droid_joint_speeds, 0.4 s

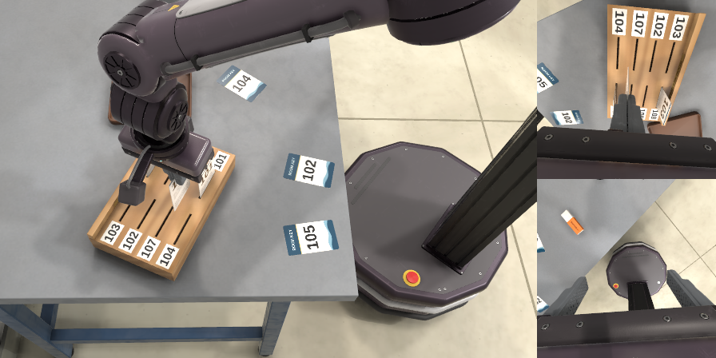R joints 8 -6 -43 104 2 -113 42, 372 56 210, 0 0 -100, 0 -100 0, 110. L joints -10 90 -27 75 -53 17 4, 313 606 131, 4 -13 -99, 96 28 0, 0. Torso joints 887. Camera 4 845 798, 27 -42 -87, -78 -63 6

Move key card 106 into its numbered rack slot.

[0.00, 0.00, 0.00, 0.00, 0.00, 0.00, 0.00, 0.00, 0.16, -0.18, 0.11, 0.16, -0.21, -0.32, 0.09, 1.00, 0.000]
